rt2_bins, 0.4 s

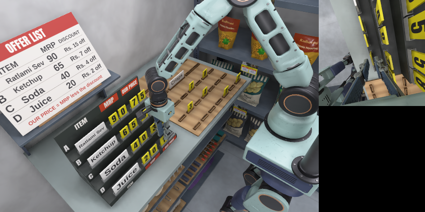R 406 238 104, 0 0 -100, 100 2 0, 20. Base. Camera -25 639 847, 52 -48 -70, -75 -66 -10

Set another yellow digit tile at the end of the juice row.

0 129 70 151 128 128 128 218 128 128 128
